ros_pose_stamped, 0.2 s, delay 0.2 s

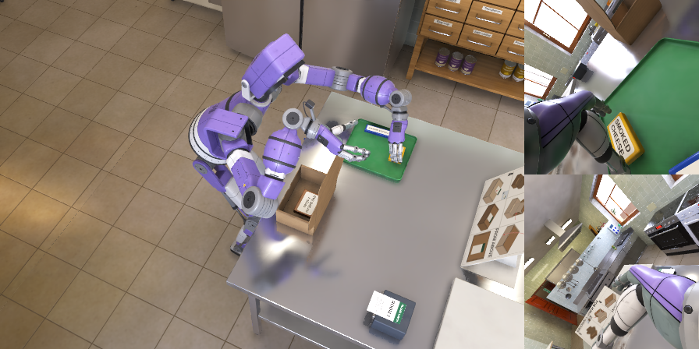R 514 -148 481, 76 62 -16, 61 -78 -14, 96, tips 15 -12 123, 21 106 124, 4 106 125, -13 107 122. L 615 209 44, 31 2 -95, -5 100 0, 96, tips 15 8 124, 21 -103 125, 4 -106 125, -13 -107 122. Base. Camera 689 -1179 1753, -26 50 -82, 91 42 -3
right_pose: {position: {x: 0.5139, y: -0.1484, z: 0.4807}, orientation: {x: -0.735, y: -0.203, z: -0.592, w: 0.261}}
right_gripper: {position: 0.0960}
right_thumb: {thumb_x: 0.0150, thumb_y: -0.0120, thumb_z: 0.1231}
right_index: {index_x: 0.0211, index_y: 0.1056, index_z: 0.1242}
right_middle: {middle_x: 0.0040, middle_y: 0.1063, middle_z: 0.1253}
right_ring: {ring_x: -0.0125, ring_y: 0.1067, ring_z: 0.1216}
left_pose: {position: {x: 0.6146, y: 0.2090, z: 0.0436}, orientation: {x: -0.026, y: 0.987, z: 0.006, w: 0.159}}
left_gripper: {position: 0.0960}
left_thumb: {thumb_x: 0.0149, thumb_y: 0.0082, thumb_z: 0.1240}
left_index: {index_x: 0.0207, index_y: -0.1032, index_z: 0.1250}
left_middle: {middle_x: 0.0038, middle_y: -0.1060, middle_z: 0.1249}
left_ring: {ring_x: -0.0127, ring_y: -0.1069, ring_z: 0.1218}
base: {forward: 0.0000, left: 0.0000, turn_left: 0.000}

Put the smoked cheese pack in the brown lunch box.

right_pose: {position: {x: 0.5139, y: -0.1484, z: 0.4807}, orientation: {x: -0.735, y: -0.203, z: -0.593, w: 0.261}}
left_pose: {position: {x: 0.6142, y: 0.2091, z: 0.0186}, orientation: {x: -0.026, y: 0.987, z: 0.006, w: 0.159}}
left_thumb: {thumb_x: 0.0147, thumb_y: 0.0125, thumb_z: 0.1231}
left_index: {index_x: 0.0207, index_y: -0.1062, index_z: 0.1237}
left_ring: {ring_x: -0.0128, ring_y: -0.1071, ring_z: 0.1211}
base: {forward: 0.0000, left: 0.0001, turn_left: 0.000}
